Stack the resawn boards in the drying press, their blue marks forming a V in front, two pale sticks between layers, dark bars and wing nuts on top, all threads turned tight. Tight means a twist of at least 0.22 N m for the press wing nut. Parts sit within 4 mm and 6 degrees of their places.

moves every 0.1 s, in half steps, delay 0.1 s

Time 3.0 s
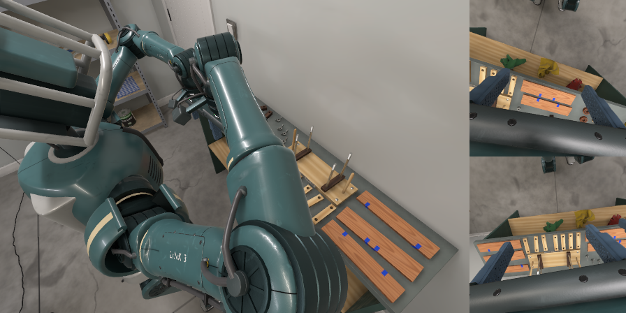C549 R486591332500600500436500577110e501549260 L459618386500600500437500578110e404565439

hold
R500506500 L500506500
R500520500e500518500 L500520500e500518500
R500536500e500536500 L500536500e500536500
R500548500e500548500 L500548500e500548500
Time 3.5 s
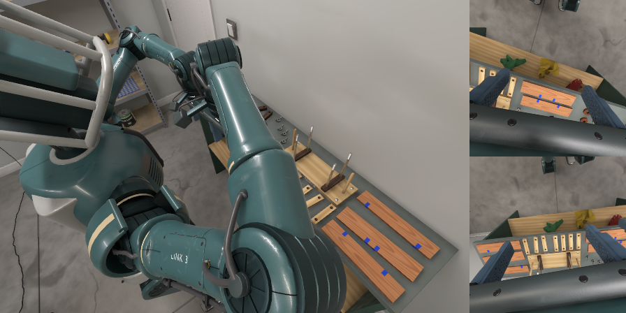C549 R486594332500600500436500577110e501550260 L459621386500600500437500578110e404567439

R500550500e502548500 L500550500e500548502
R500548500e502546500 L500548500e500546502
R500536500e498540500 L500536500e500540500
R500520500e496528500 L500520500e498526498
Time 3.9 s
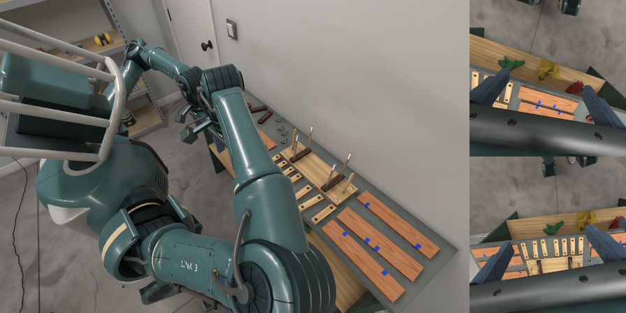C549 R486604332500600500436500577110e501560260 L459631386500600500437500578110e405577439

hold
hold
R500500500
hold
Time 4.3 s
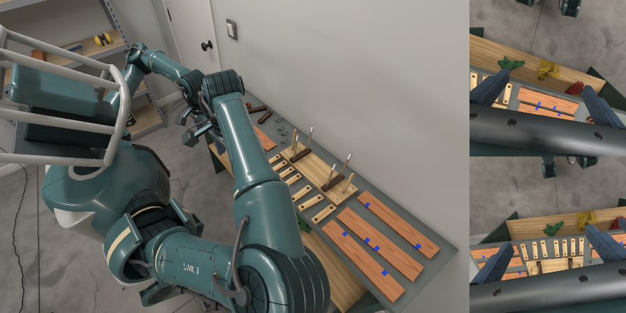C549 R486606332500600500436500577110e501563260 L459633386500600500437500578110e404580439

R500502500500500500464 L500502500500500500460
R503512490500516500500 L489500513498488500460
R510528475500536500500 L473498533494470501460
R521552464500560500500 L453496555490450501460
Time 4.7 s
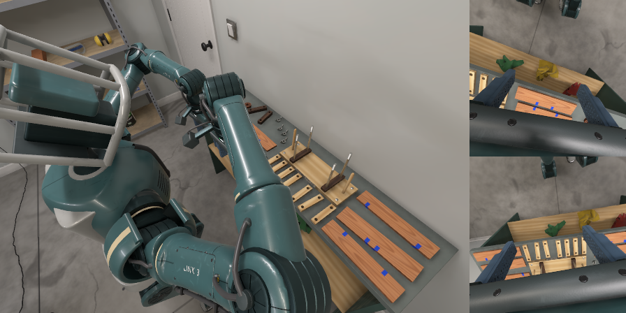C549 R487607331500600500443500582097e501564259 L457633387500600499433501574090e403580439

R534570461500576500500 L438496572488434501460
R549580467500580500500 L431498583488424501460e377518534
R562584478500576500500e517558470 L430498585486422501468e368524525
R569584489500570498500e521556484 L428500587486422499500e367532515
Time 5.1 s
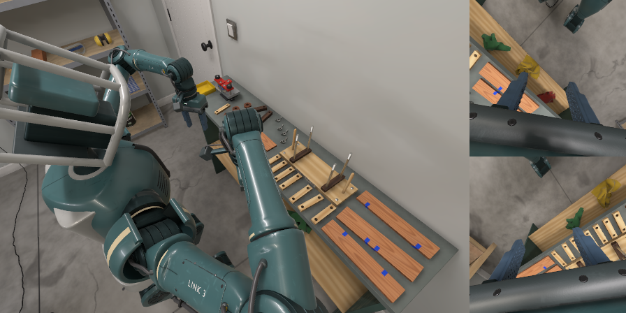C549 R495622323499600500492500600074e502573250 L445632403502600490406505533054e383583447

R572582499500562498500e522554494 L430504587488422499500
R577578507500556500500 L430510589488420497500
R580574513500550500500e521538512 L432514587488420497500
R580572519500546498500e522528518 L432518589489422495500
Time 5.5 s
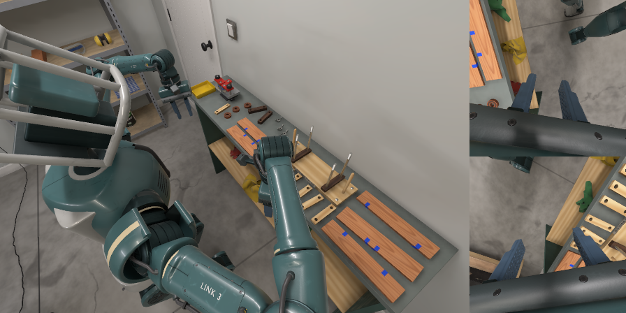C549 R510640323499600500536501593074e507584248 L430633422512598484403508476036e355592449

R580572523502542498500e523524526 L432522589489424495500
R581570525502538500500e523526532 L432526591491424493500
R579566525502536500500e524524538 L434530591491424493500
R567554524500530498500 L436536588493424493500
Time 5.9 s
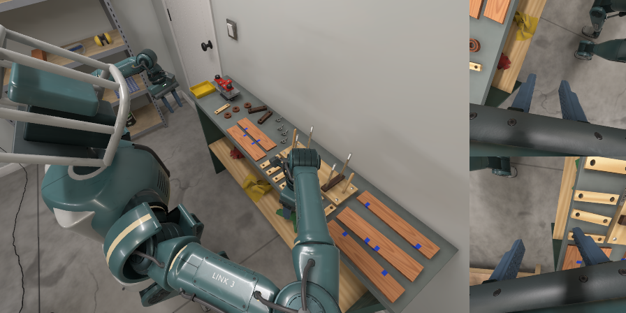C549 R527655326499600500562501578074e511590253 L417638441525596487432508427036e332604442

R550540519500522498500 L436540588495426492500
R527524511502512498500 L436544586495428490500
R513508505 L436546586497428488500e453540450
R502500502 L436550584499428488500
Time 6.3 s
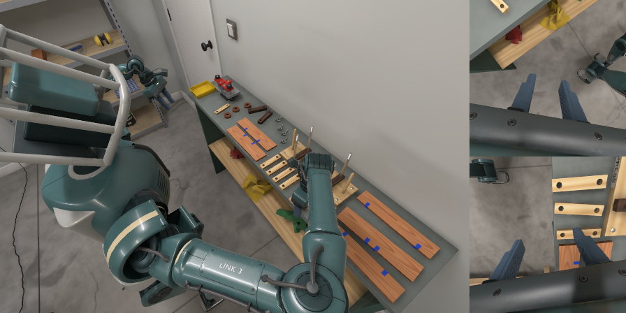C549 R536663329500600500573500569074e515593259 L404646460536593498480506402036e318613432

L436554586501430488500
L438558584501432490500
L438558584501432490500
L437558582501432488500e486514477
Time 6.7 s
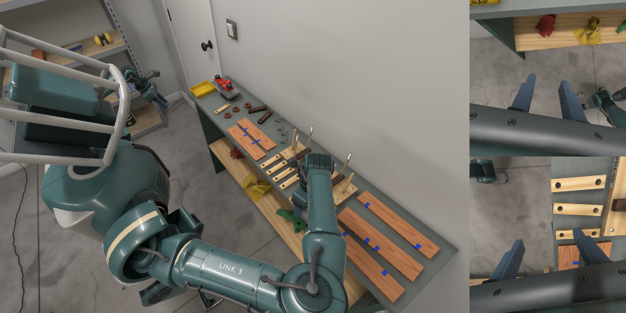C549 R536662329500600500573500569074e515593259 L391658479540590518531505405036e311618423

L437556580501434488500e493512487
L448546569501444490500e495506492
L461536552501458494500
L477520530502476496500
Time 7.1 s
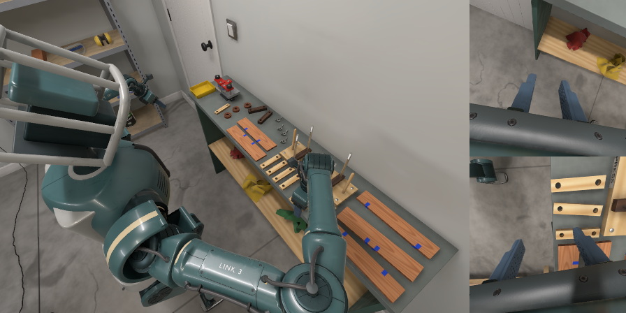C549 R536662329500600500573500569074e515593259 L379669494536587534569500428036e309620419

hold
L498500502500498500500
hold
L502500500
B502498499
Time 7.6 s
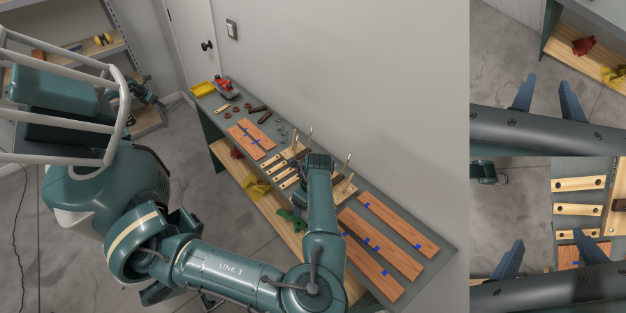C549 R536662329500600500573500569074e515593259 L377670497534586537574499433036e309620419

B506493498
B511487495
B517481493
B522476491
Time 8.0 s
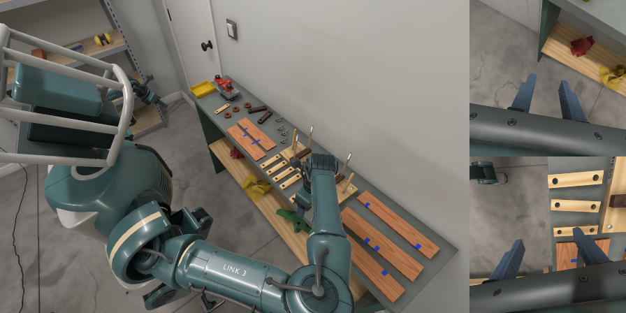C549 R539662328501600500573500568074e518593258 L381671497534586537574499433036e313620420

B526471490
B529468488
B531465487
B532464487
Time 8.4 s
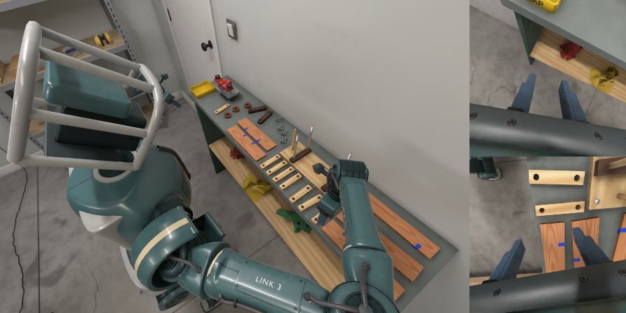C549 R555662321501600500575500566074e531593252 L402670495535586536572499430036e331620420

B533463487
B532464487
B530466487
B527469488
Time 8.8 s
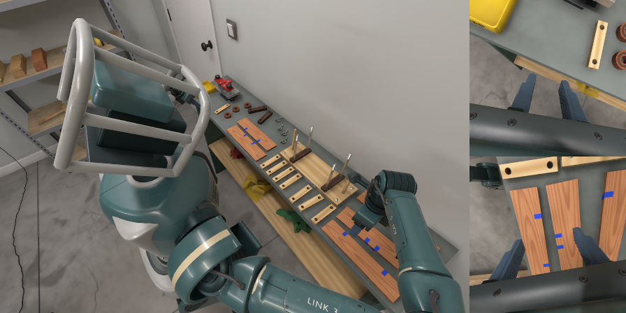C549 R575662312500600500577500563074e549593243 L429670491537587534569500428036e355620419

L498500500 B524473490
B520478492
B516483494
B510489496
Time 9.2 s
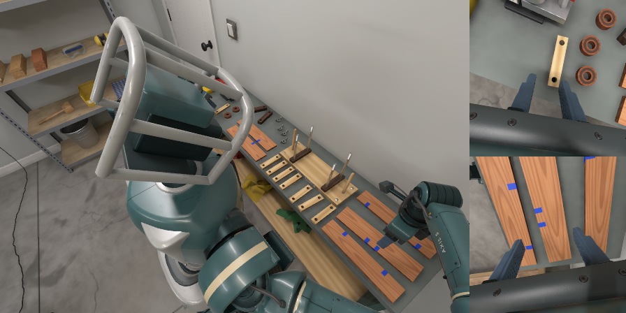C549 R590663303500600500579500561074e562593236 L450670487537587533567500426036e374620417

hold
hold
hold
hold
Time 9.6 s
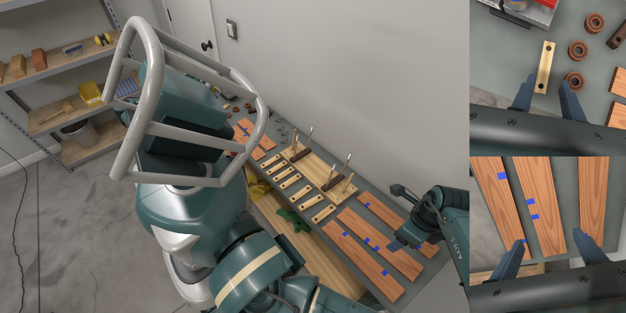C549 R594662301500600500580500560074e565593234 L455670486538587533566500425036e378620417

hold
hold
hold
R498514502
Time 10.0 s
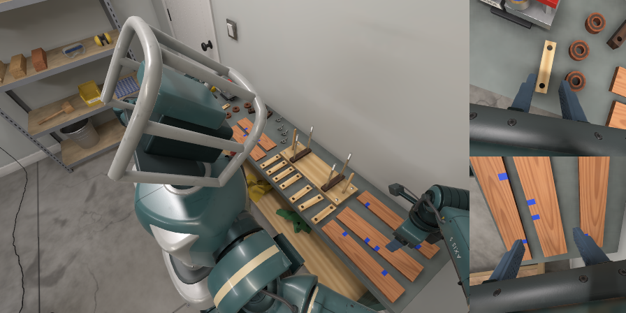C549 R594662302500600500580500560074e565593234 L455670486538587533566500425036e378620417

R498530502498500502500
R500536500
R500530500
R500518500
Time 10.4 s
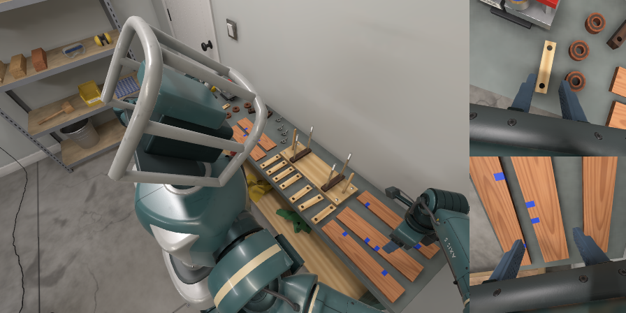C549 R593668302499600499580501560074e566594236 L455670486538587533566500425036e378620417

hold
hold
R500500500
R500504500
R500518500
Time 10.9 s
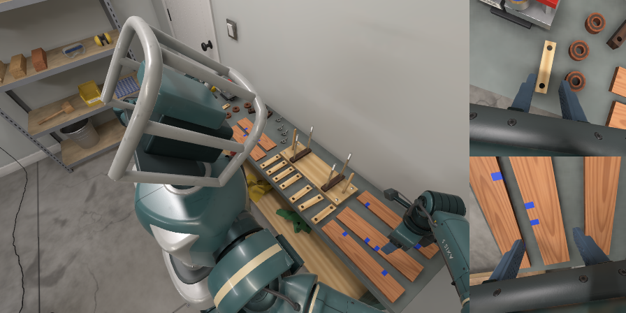C549 R593670302500600499580501560074e566595236 L455670486538587533566500425036e378620417

R500534500500498500500
R500546500
R500552500e506528503
R500546500
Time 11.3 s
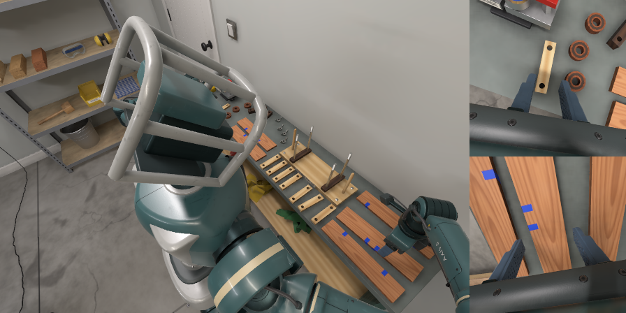C549 R593677302499600499579501561074e567597237 L455670486538587533566500425036e378620417

R500536500
R500524502502500498500
R500516500
R500508500
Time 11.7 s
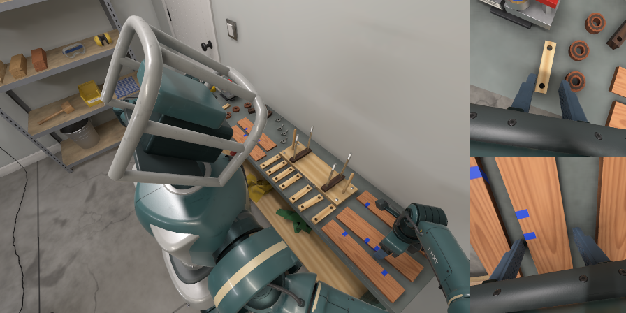C549 R593684302500600500579500561074e568601238 L455670486538587533566500425036e378620417

hold
R500500500500500500460
R500500500500500500460
R500500500500500500460
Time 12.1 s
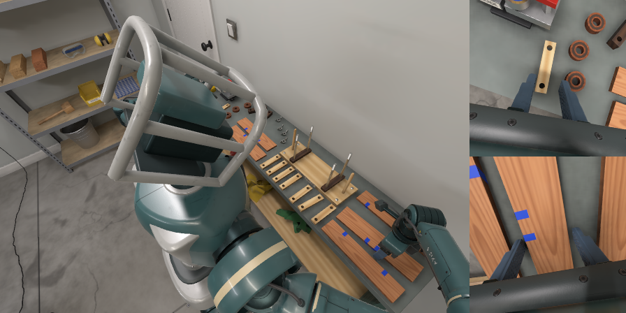C549 R593685302500600500579500561068e568602238 L455670486538587533566500425036e378620417

R502500500500500500460
R500500500500500500490
R500500500500500500490
R500498500500500500490
R500482500
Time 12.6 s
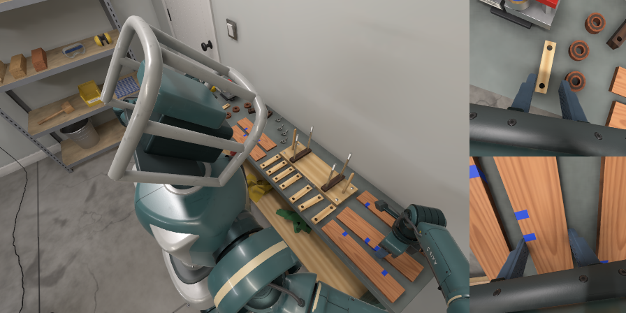C549 R593685302500600500579500561059e568602238 L455670486538587533566500425036e378620417

R500460500
R500440500
R500430500
R500436500
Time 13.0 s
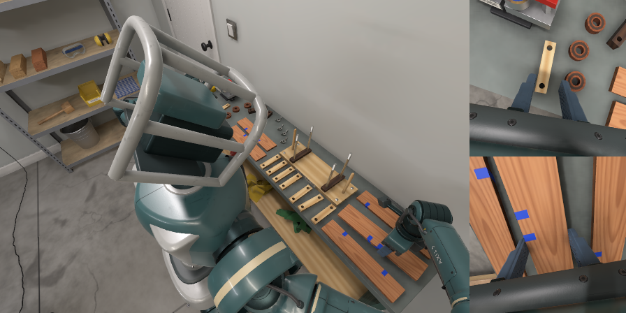C549 R593677302500600500579500561059e567600236 L455670486538587533566500425036e378620417

R500452500
R500474500
hold
hold
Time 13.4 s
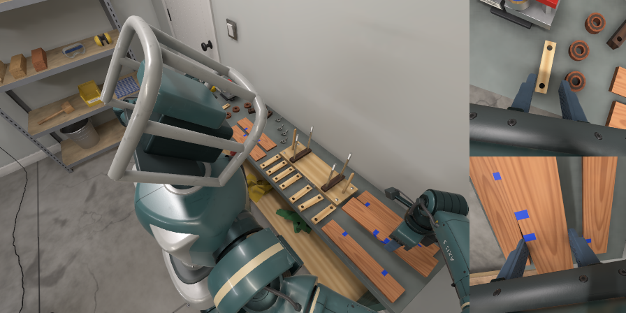C549 R593667302500600500579500561059e566597235 L455670486538587533566500425036e378620417

hold
R496478502
R490456505
R472442519e496472504
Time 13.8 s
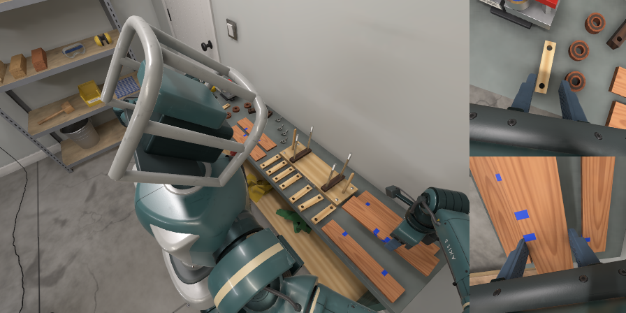C549 R593664302500600500579500561059e566597235 L455670486538587533566500425036e378620417

R451442533
R432450549500502500500
R423464557500504502500
R422470566
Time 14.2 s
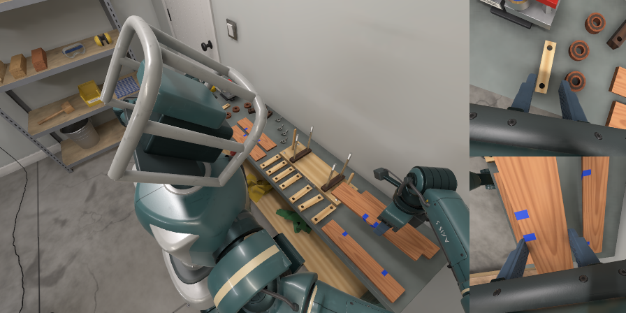C549 R582653310501600500580500560059e566591237 L455670486538587533566500425036e378620417

R424470571500502502500e512466563
R427470575e509460573
R431470579500502502500e506462580
R437470580500504502500e502468584
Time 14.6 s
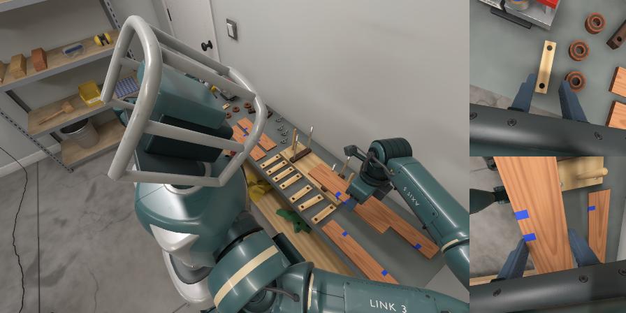C549 R567647326500600499581500559059e568584250 L455670486538587533566500425036e378620417

R442470584e498470589
R446470587502502500500e493472591
R448470589502502500500e487474592
R454472589e480480590
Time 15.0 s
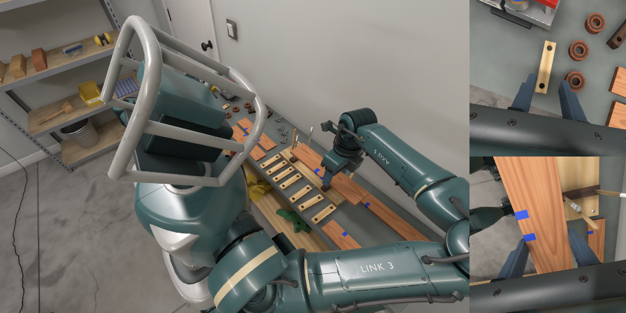C549 R556641344500600499582500557059e568577269 L455670486538586533566500425036e378620417

R460472584502502502500e478484584
R468478569
R479484550500502500500
R490494525500502500500
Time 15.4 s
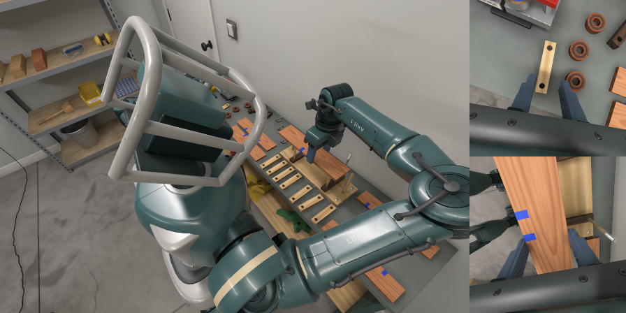C549 R548635360499600500583500556059e564574287 L455670486538587533566500425036e378620417

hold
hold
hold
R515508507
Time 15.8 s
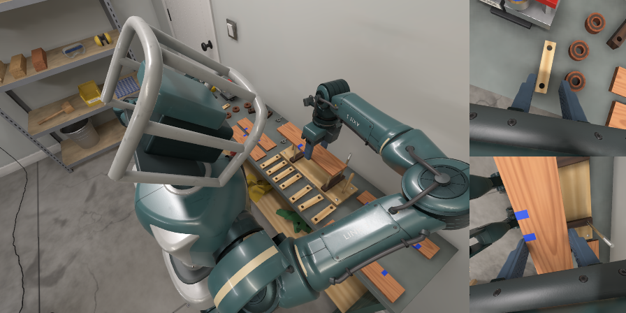C549 R548635362500600500584500555059e563573290 L455670486538587533566500425036e378620417

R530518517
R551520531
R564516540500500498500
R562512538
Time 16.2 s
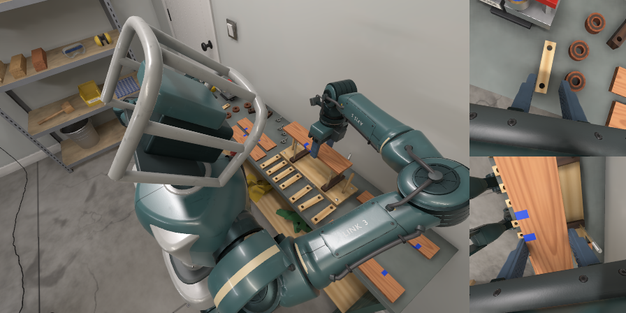C549 R556638367499600500584501555059e564576292 L455670486538587533566500425036e378620417

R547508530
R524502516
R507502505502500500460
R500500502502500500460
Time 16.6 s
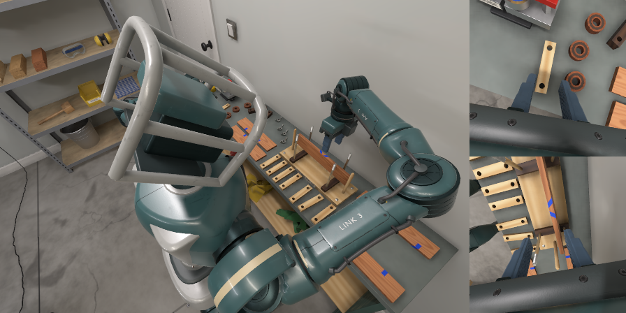C549 R564639372500600499583500555049e563580298 L455670486538587533566500425036e378620417

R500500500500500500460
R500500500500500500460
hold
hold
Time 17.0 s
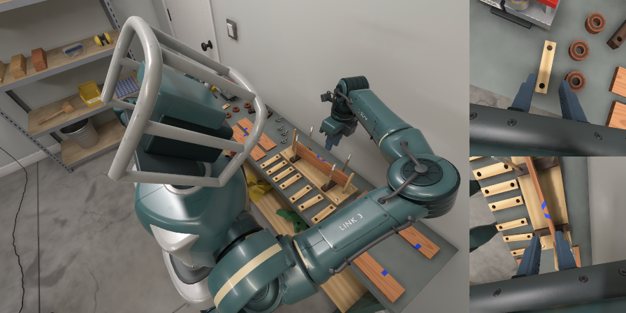C549 R564640372500600500583500555018e564580298 L455670486538587533566500425036e378620417

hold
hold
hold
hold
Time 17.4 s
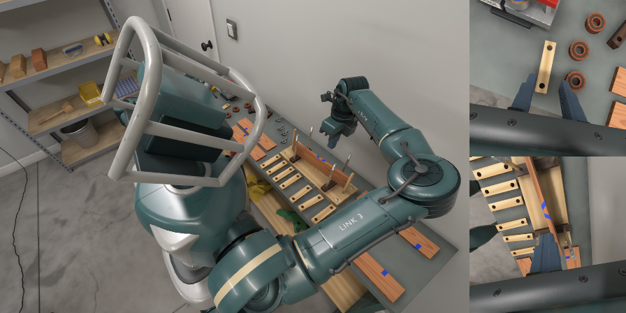C549 R564640372500600500583500555000e564580297 L455670486538587533566500425036e378620417

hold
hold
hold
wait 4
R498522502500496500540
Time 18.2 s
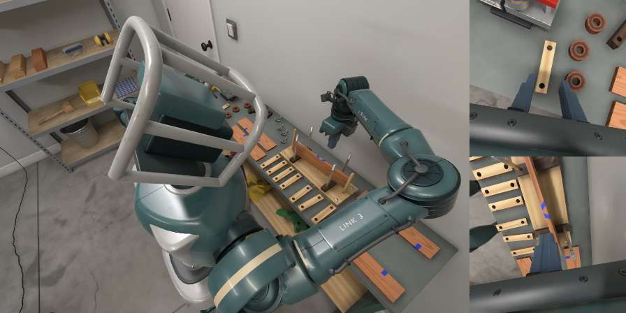C549 R564640372500600500583500555000e564580297 L455670486538587533566500425036e378620417

R497544506500494500500
R497558508498492500500
R497560508500492498500
R497560506500492498500
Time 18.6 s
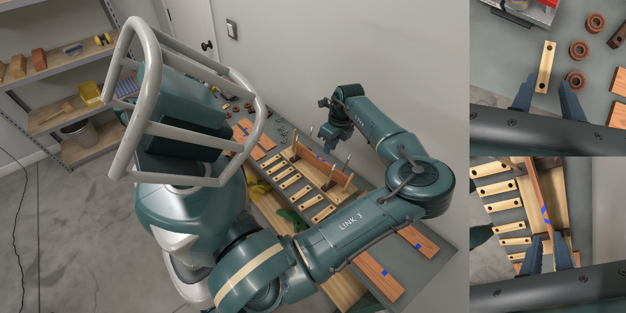C549 R563647373500600500581500558022e564584299 L455670486538587533566500425036e378620417

R497558506500492500500
R498554504500494500500
R498546502
R498536500
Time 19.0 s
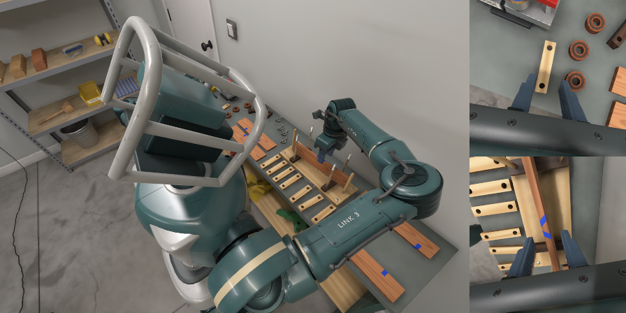C549 R563659374501600499578500563040e565590301 L455670486538587533566500425036e378620417

R498524500
R500512500
hold
hold
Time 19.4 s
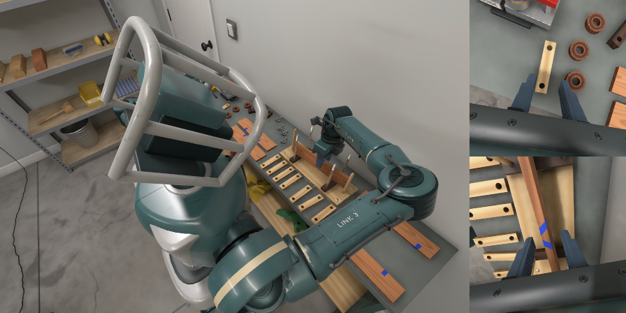C549 R563665374501600499578500563040e566593302 L455670486538587533566500425036e378620417

R500500500500500500460
hold
hold
hold
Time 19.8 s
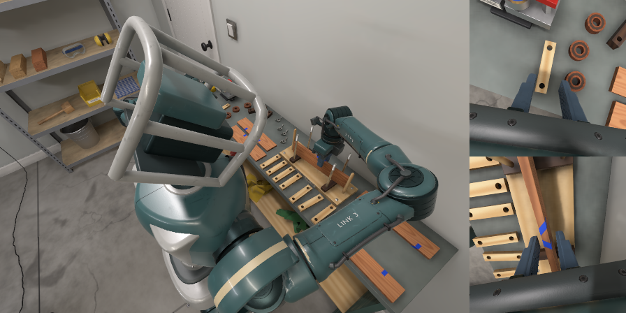C549 R563665374501600499578500563021e566593302 L455670486538587533566500425036e378620417

hold
hold
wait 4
R498498504
R495494509
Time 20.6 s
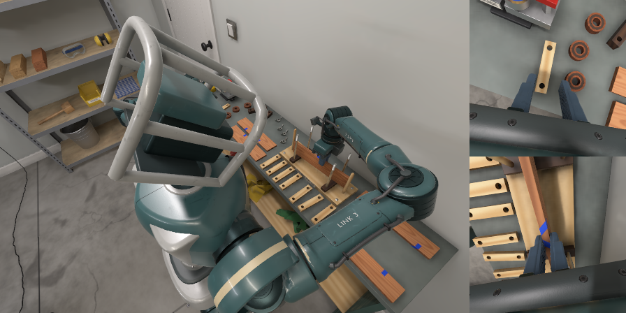C549 R563665374501600499578500563009e566593302 L455670486538587533566500425036e378620417

R493494509503502494500
R492494505509506489500
R494496499512508483500
R496498496516508476500e497464484
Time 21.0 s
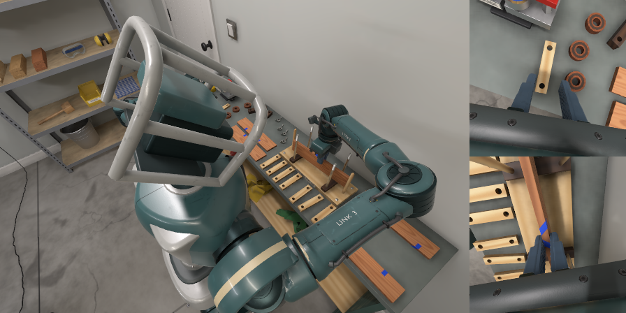C549 R561664376505600502579495561009e565591303 L455670486538587533566500425036e378620417

R496500498520508474500
R496500496520508474500
R496502496518506474500
R496504496518504474500
